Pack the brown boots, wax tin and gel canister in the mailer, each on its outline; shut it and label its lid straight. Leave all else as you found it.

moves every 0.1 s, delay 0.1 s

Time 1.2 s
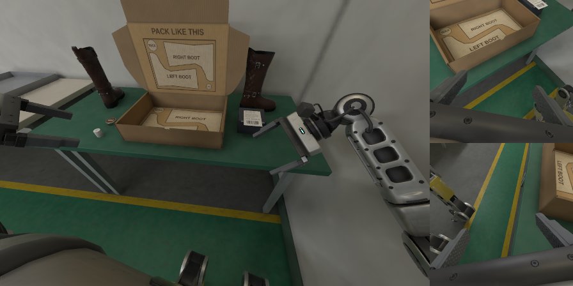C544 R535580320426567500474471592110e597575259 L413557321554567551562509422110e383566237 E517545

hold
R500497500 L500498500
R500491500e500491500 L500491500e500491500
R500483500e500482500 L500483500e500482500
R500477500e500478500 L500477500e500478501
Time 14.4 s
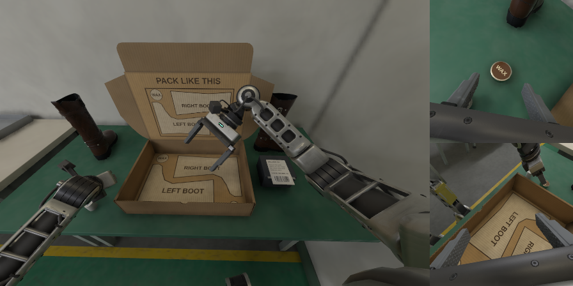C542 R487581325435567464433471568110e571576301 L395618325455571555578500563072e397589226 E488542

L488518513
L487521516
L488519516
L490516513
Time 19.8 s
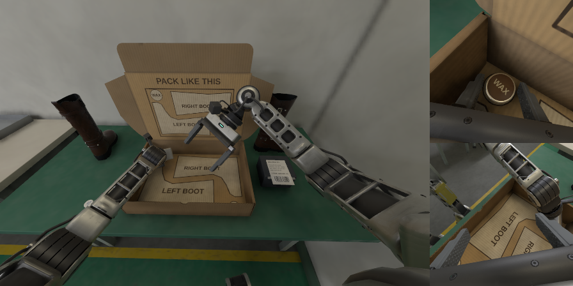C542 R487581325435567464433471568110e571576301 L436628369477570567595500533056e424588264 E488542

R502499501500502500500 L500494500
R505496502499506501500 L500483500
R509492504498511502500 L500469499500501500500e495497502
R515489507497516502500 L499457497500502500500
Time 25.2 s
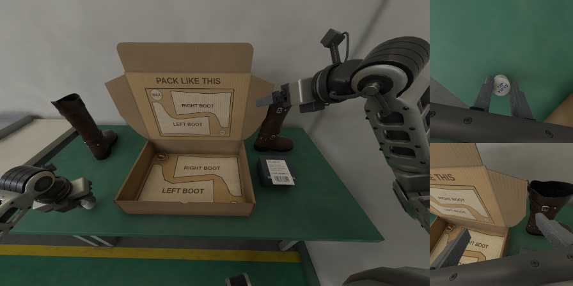C542 R543546347469556577593500537110e606567284 L390620309489597523588499547027e388579225 E488542

L532459503504510492500
L540464503504509489500
L547471503504508487500e507507511
L551476503504507485500e512512512
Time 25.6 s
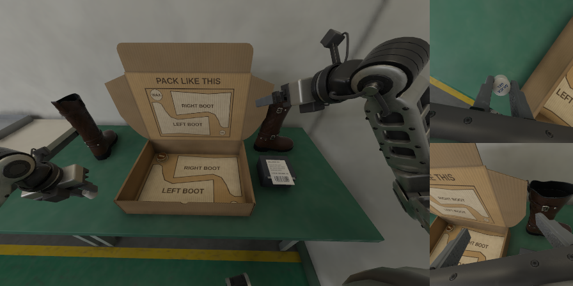C542 R543546347469556577593500537110e606567284 L405603310505595530593484534027e388579229 E488542

L555481503504506483500e514514512
L556485503504505483500e516515512
L556489503503504484500e519517512
L556492502502504484500e521517512
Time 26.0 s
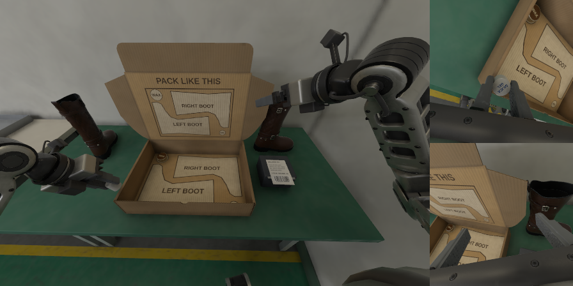C542 R543546347469556577593500537110e606567284 L429595311531589534589460524027e395585234 E488542

L557495501501505486500e523516512
L557498501500505488500e524515513
L556501500500506490500e525514514
L555504500500506493500e526513514
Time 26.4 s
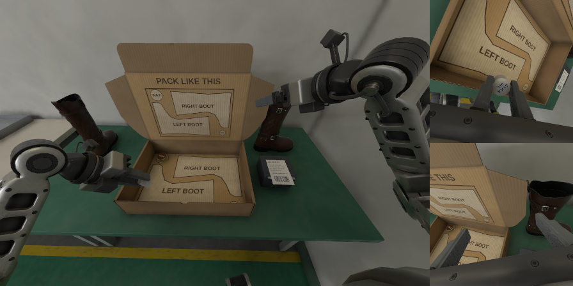C542 R543546347469556577593500537110e606567284 L454594312550581532580443517027e405592240 E488542

L553506500499507497500e526510517
L552508499499507500500e527507520
L552510499499507504500e528505522
L551511499499507507500e530501525
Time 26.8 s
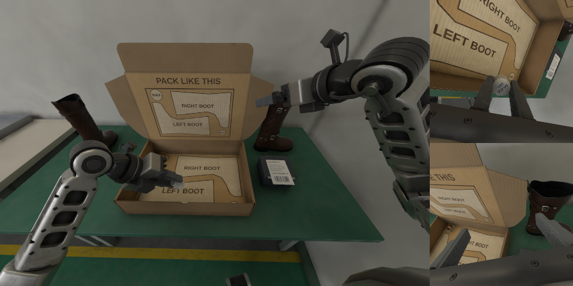C542 R543546347469556577593500537110e606567284 L477597311555579525580441510027e417595249 E488542

L549513499500507511500e531498528
L546515499501506515500e533495529
L542515499501505517500e535492528
L537513499502504518500e535489526
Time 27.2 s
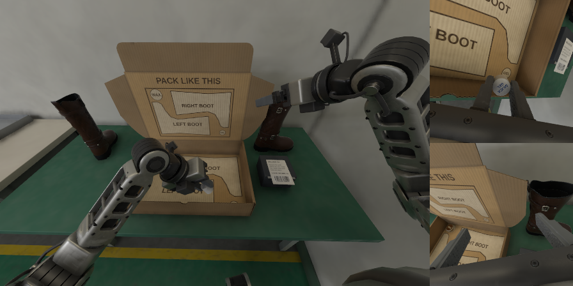C542 R543546347469556577593500537110e606567284 L499603311542589520590457501027e432593262 E488542

L532513499503503518500e534488522
L528512499503502517500e534488519
L523511500503501516500
L518510500503500514500
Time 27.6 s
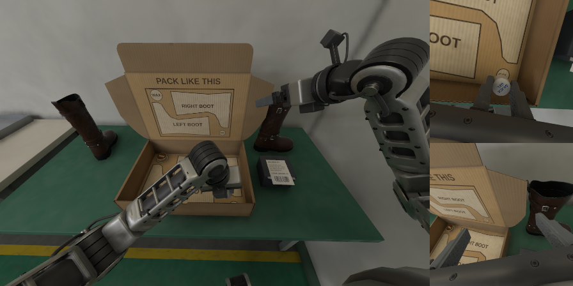C542 R543546347469556577593500537110e606567284 L512609311517596523599483496027e447588270 E488542

L513509500503499511500e519489510
L510507500502498509500e513487511
L505504500501499505500e507491508
hold
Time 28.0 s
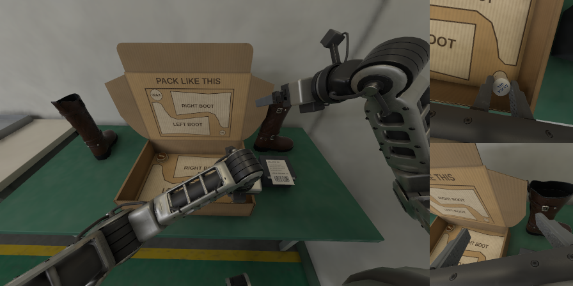C542 R543546347469556577593500537110e606567284 L518612311501596526600500498027e453583274 E488542

hold
R500500500 L500500500500500500500
L500502500
L501509501
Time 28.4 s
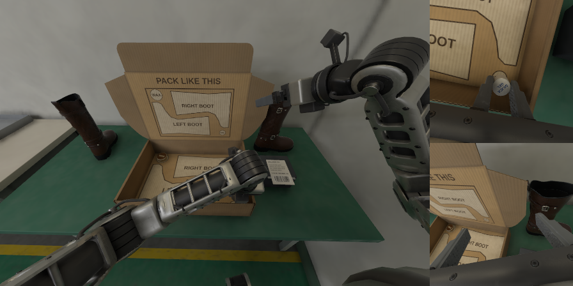C542 R543546347469556577593500537110e606567284 L518612311500596526600500498027e453583274 E488542

L500517501499499500500
L500520500
L500519498
L500516498
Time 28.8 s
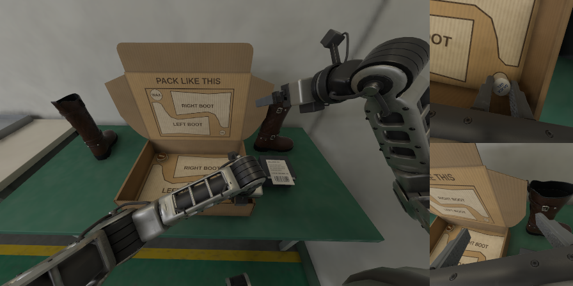C542 R543546347469556577593500537110e606567284 L518620311500597526600500499027e452585272 E488542

L500513498
L500511499
L500510499
L500506499
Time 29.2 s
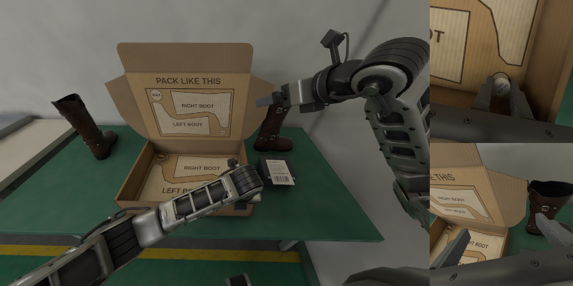C542 R543546347469556577593500537110e606567284 L518625310500597526600500499027e452587271 E488542

L500502500
hold
L500500500
L500500500500500500510
hold
